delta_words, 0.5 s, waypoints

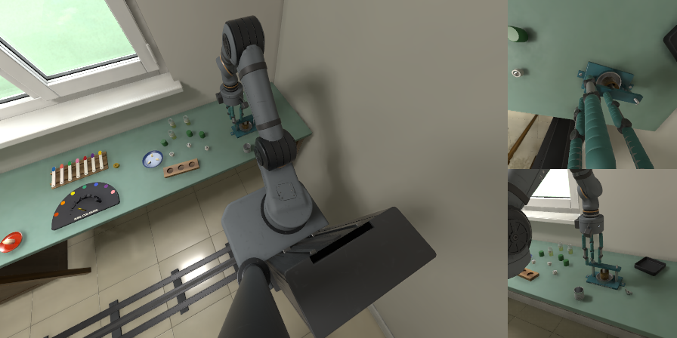R -97 698 630, 0 100 -1, 8 1 100, 48. Base. Camera 800, 0 90 44, 100 0 0

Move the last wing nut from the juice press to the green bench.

R right 0 close 48 B500500500
